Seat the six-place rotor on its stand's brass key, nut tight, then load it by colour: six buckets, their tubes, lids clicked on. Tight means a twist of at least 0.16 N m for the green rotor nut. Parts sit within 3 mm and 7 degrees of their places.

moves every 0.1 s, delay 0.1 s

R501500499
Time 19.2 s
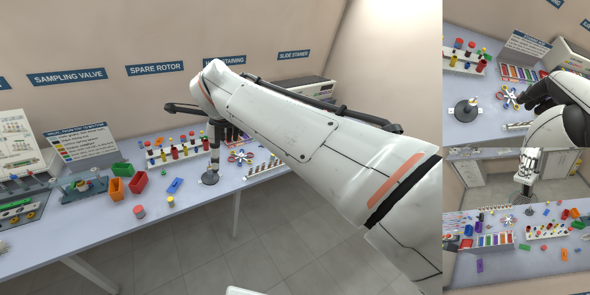C538 R500591364500600500520500598136t521485675i530648677m506649678r482650673l460647646e550534241 E511538

hold
Ri501500500m501500500r500485502l500497502
R501499500i503500500m502500500r501441491l502469509
Ri503500500m503500500r502417458l509424494
Rr503431425l510414454
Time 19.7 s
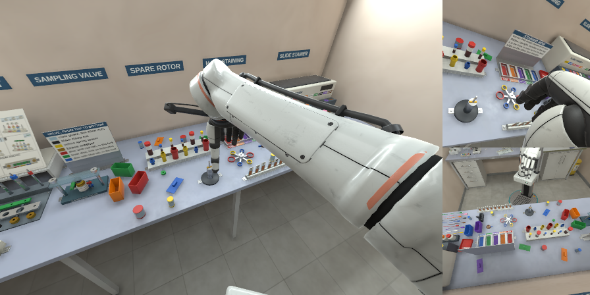C538 R500591364500600500520500598136t521485675i532648677m507649678r483607670l462626654e550534241 E511538

Rr502469435l506446436
Rl501487452
Rr501500492l499502479
Ri501500500r501500497l501500495
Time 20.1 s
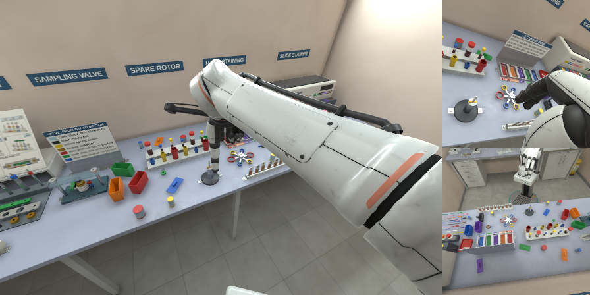C538 R500591364500600500520500598136t521484675i533648677m509649678r485557596l469555591e550534241 E511538

Rl501500497 B502502504
Rl501500497 B508507513
Rl501501498 B516515526
Rl501501498 B524523539
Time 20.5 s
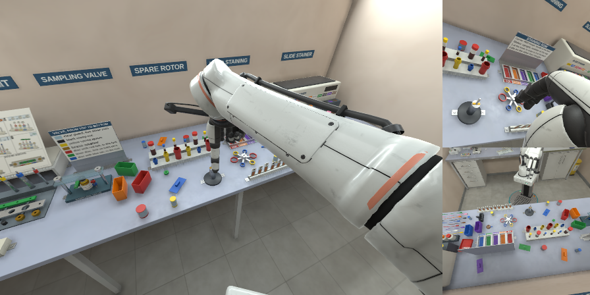C538 R500590364500600501520499598136t521484675i534648677m509649678r486557594l469555586e550534241 E511538

B530530551
B535535560
B539539568
B541542571
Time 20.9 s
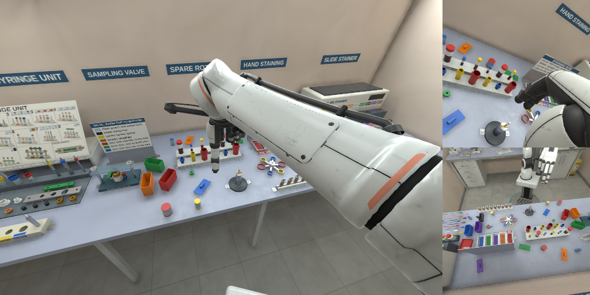C538 R500591364500600500520500598136t521484675i534648677m509649678r486557594l470556585e552534238 E511538

B543544575
B542544575
B541542573
B538540567
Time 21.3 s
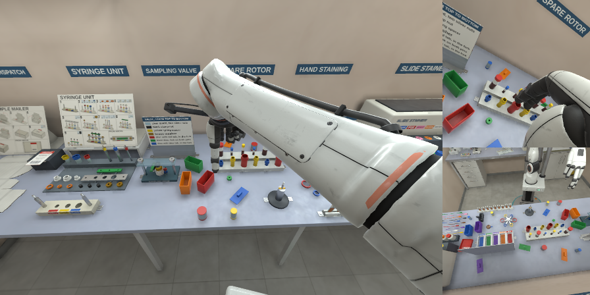C538 R500591364500600500520500598136t521484675i534648677m509649678r486557594l470556585e552534238 E511538

B534535559
B528528549
B522521539
B516514527
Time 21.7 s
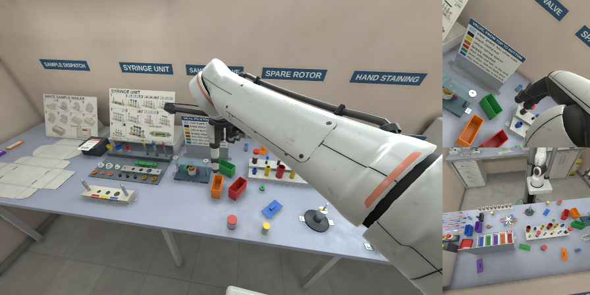C538 R500591364501600500520500598136t521484675i534648677m509649678r486557594l470556585e551534239 E511538

B508507513
hold
hold
hold
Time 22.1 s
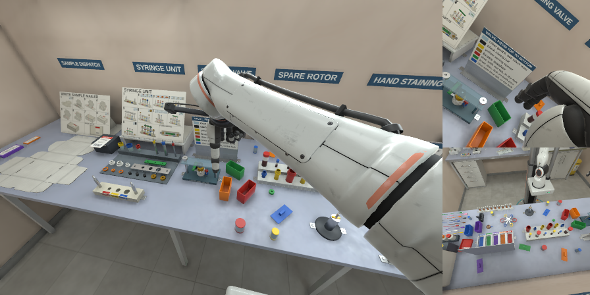C538 R500591364500600500520500598136t521484675i534648677m509649678r486557594l470556585e550534241 E511538

hold
R507502499t500501500i500497501m500499500
R515504498500499500500t500506501i500490501m500493500
R526508497500498500500t500511501i500486501m500488500
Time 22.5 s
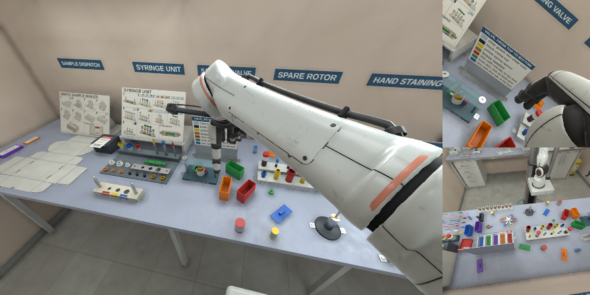C538 R502592364500600500519500598136t522485675i534646678m509648678r486557594l470556584e550534241 E511538

R537511496500498500500t500515501i500489500m500488500
R545514495500497500500t500513500i500490499m500488500
R549516494501497500500t500512500i500489500m500488500
R549517494501497500500t500513500i500488500m500488500
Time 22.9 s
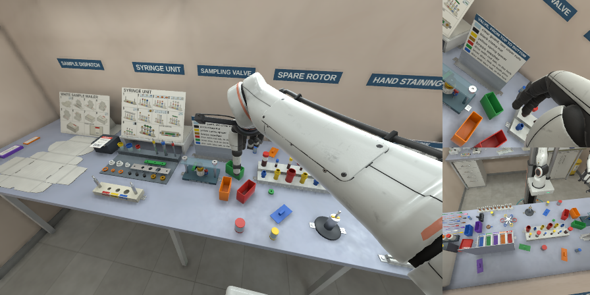C538 R518597362500600500515500599107t522502677i534629678m509633678r486557594l470556584e551536232 E511538

R549517495500497500500t500513500i500487500m500488500
R550517495500497499500t500512500i500488500m500488500
R550517495500497499500t500510500i500488500m500488500
R548516495501497499500t500510500i500488500m500488500
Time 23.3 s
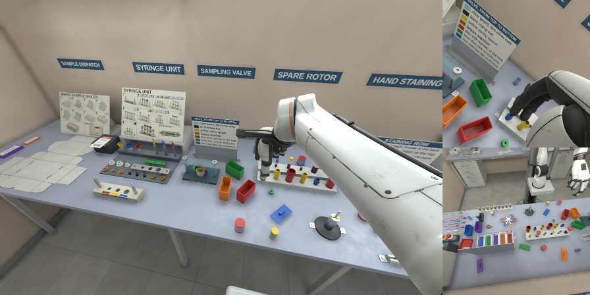C538 R539605360499600500509500600076t522518677i534613678m509617678r486557594l470556584e546537224 E511538

R549517495500497499500t500509500i500490500m500488500
R549518494500497499500t500509500i500495500m500495500
R549517495500497499500t500502500i500497500m500495500
R549518494500497499500t500503500m500497500
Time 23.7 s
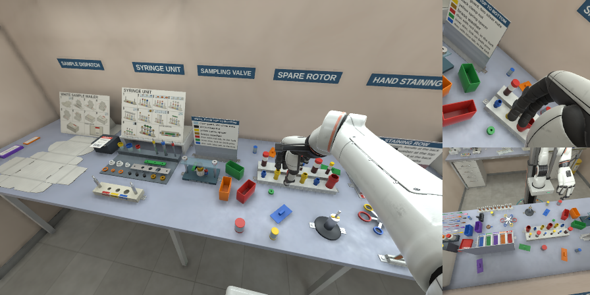C538 R560613358499600500504500600053t522529677i534602678m509605678r486557594l470556584e538537225 E511538

R549517495500497499500i500498500m500498500
R550518495500497499500t501514498i499493499m500494498r500501497l500500498
R549517495500497499500t500501500i500499500m500499500r499500500l500499500
R548517494500497498500t499499500i500502500r500500501l500500501
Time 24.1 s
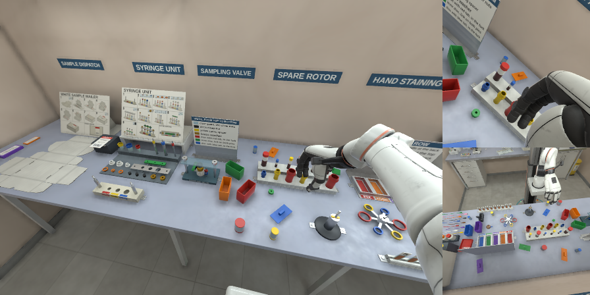C538 R582621356499600500499500600041t522536676i533597678m509599677r486557592l470556583e535535235 E511538

R548517494500497498500t499495501r500500502l500500501
R549518495500497499500
R549518495500497499500
R549518495500497499500
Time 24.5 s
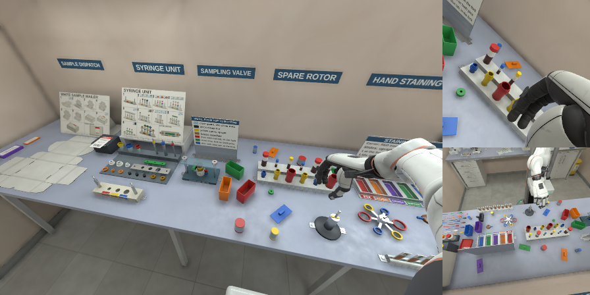C538 R603628354499600500494499600048t521532677i534601678m509601678r486557594l470556585e542533248 E511538

R548517495500497499500
R549518494500497499500
R549518494500497499500
R548517495500497499500
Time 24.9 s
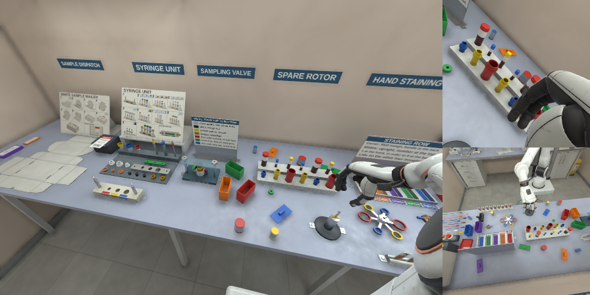C538 R625636351499600501489499599048t521532677i534601678m509601678r486557594l470556585e555535259 E511538

R548517495500497499500
R547517494500497499500
R548517494500497499500
R548517495500497499500
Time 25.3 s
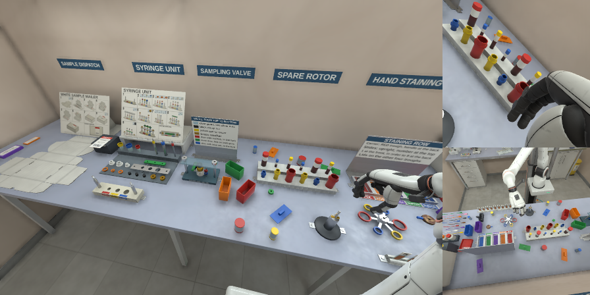C538 R646644349499600500484499599048t521532677i534601678m509601678r486557594l470556585e572540268 E511538

R548517495500497499500
R543516495500497499500
R539514495500497499500
R527509497
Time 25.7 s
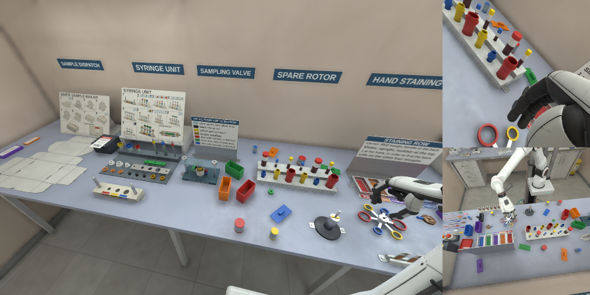C538 R666652347499600500479500598048t521532677i534601678m509601678r486557594l470556585e590550273 E511538

R517505498
R506501499
hold
hold
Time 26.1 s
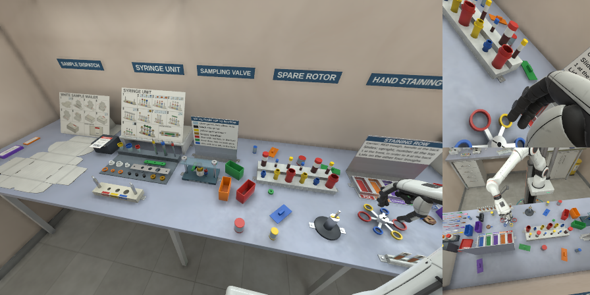C538 R673654346499600500478500598048t521532677i534601678m509601678r486557594l470556585e597556275 E511538

hold
hold
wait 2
R498498499
hold
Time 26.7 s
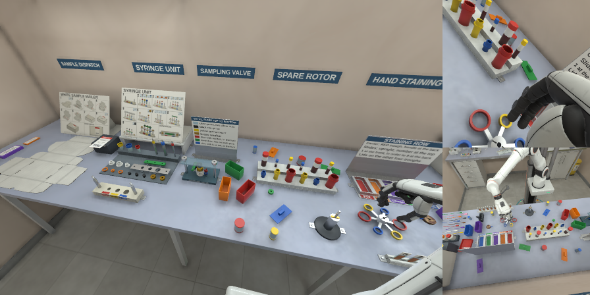C538 R673654347500600500478500598048t521532677i534601678m509601678r486557594l470556585e597555275 E511538

hold
hold
E492501
E469505
E436510
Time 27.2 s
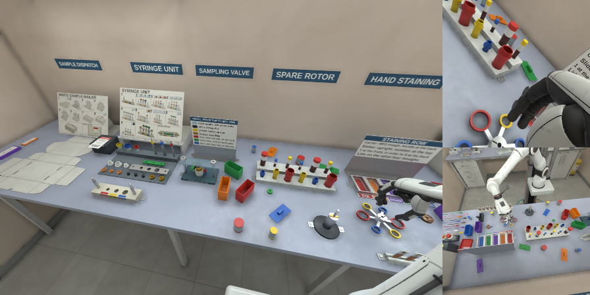C538 R670654349500600500477500597048t521532677i534601678m509601678r486557594l470556585e596555277 E510538

E404515
E384518
E381519
E395517
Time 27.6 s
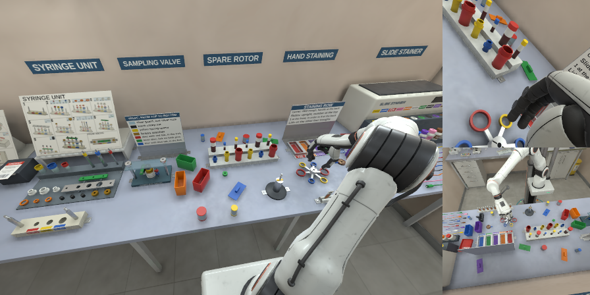C542 R609652407500600500440500580048t521532677i534601678m509601678r486557594l470556585e569554311 E487542

E425512
hold
hold
hold
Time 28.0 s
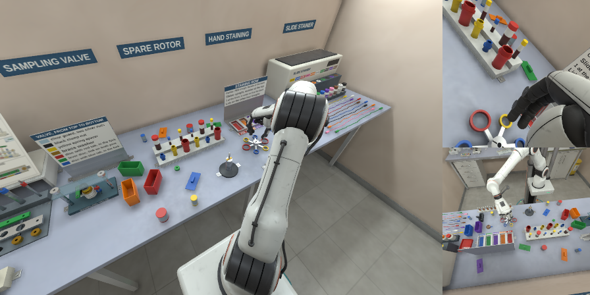C544 R549651433500600500418500558048t521532677i534601678m509601678r486557594l470556585e540552329 E469545

hold
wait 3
R500503499500499500500
R500509500
R500517501
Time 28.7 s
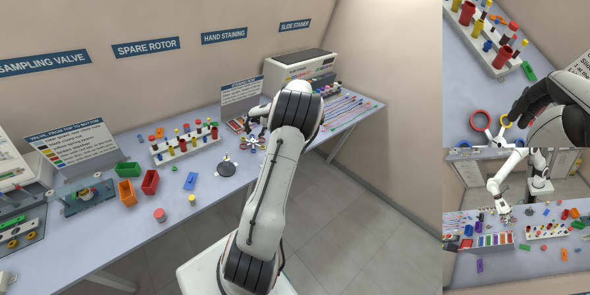C545 R546652434500600500417500556048t521532677i534601678m509601678r486557594l470556585e539553330 E468545

R500523501
R500524501
R500521500
R499516499
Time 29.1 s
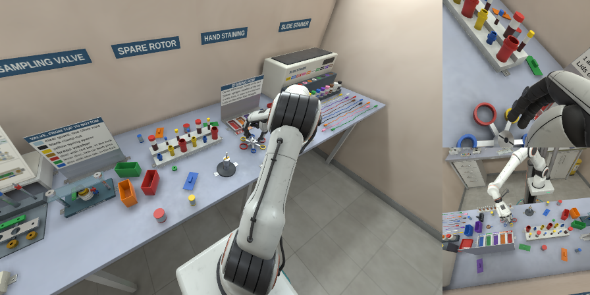C545 R547661434500600499417500556048t521532677i534601678m509601678r486557594l470556585e541556333 E468545

R499511499
R500505499
hold
hold
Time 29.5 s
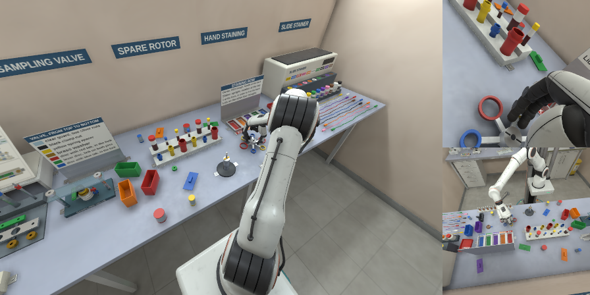C545 R547666435500600499417500556048t521532677i534601678m509601678r486557594l470556585e541558335 E468545

Rt500504500i500498500m500497500
Rt500506500i500496500m500495500
Ri500495500
R499500499t500506500i500495500m500495500
Rt500505500i500495500m500495500
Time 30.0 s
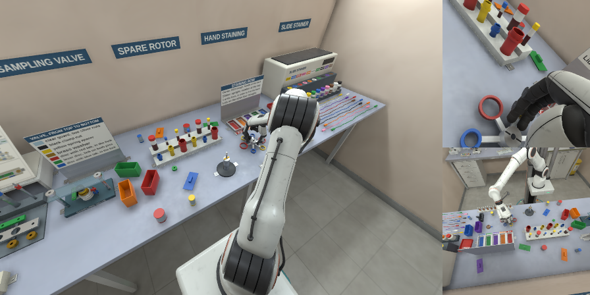C545 R547666435500600499417500556041t522535677i534598678m509597678r486557594l470556585e541558335 E468545

Rt500506500i500495500m500495500
Rt500507499i500495500m500495500
Rt500502499i500495500m500495500
Ri500495500m500495500
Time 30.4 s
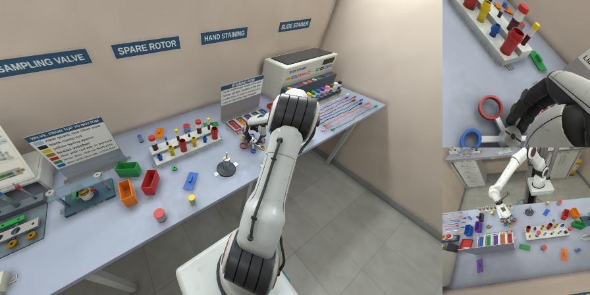C545 R547666435500600499417500556031t522538677i534591678m509590678r486557594l470556585e541558335 E468545

Rt500502500i500499500m501500500
Rt501514497i499496499m500496498r500500498l501500498
Rt502526493i498491497m500491496r500500496l501500496
R499499499t503533489i498486495m499486494r500500496
R499493499t503531490i498486495r500500496l501501496
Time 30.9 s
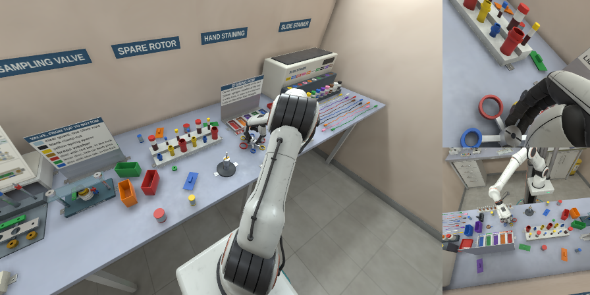C545 R547666435500600499417500556026t521541676i534589678m509588678r486557592l470556583e541558335 E468545

R499485499t503531490i498485495m499485494r500500496l501501496
R499471497r500500496
R496459495501501500500r500501496l500501497
R490455488500503500500r499501496l500501497
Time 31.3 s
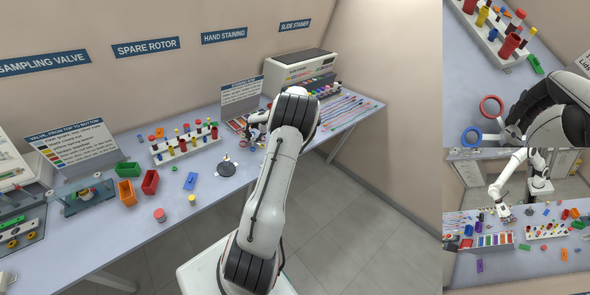C545 R546660434500600500417500556024t522542676i535589678m508587678r486557587l470557578e540555332 E468545

R483459480500505500500
R475466471500507500500r499501496l500501497
R470473465499509500500
R467478461499510500500
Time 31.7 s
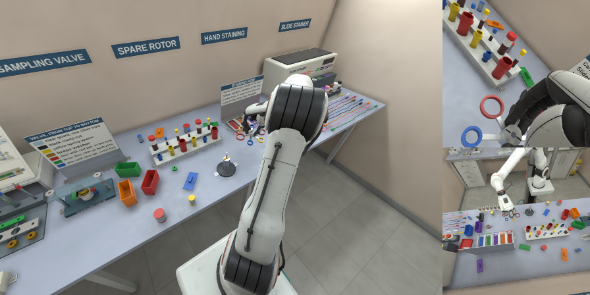C545 R539643426500600501421499562024t522543676i535588678m508587678r486558582l469558574e534544319 E468545

R466480460499510500500r500502499l500501499
R466481460499510500500
R466481460500510500500
R465482460500510500500r500502499
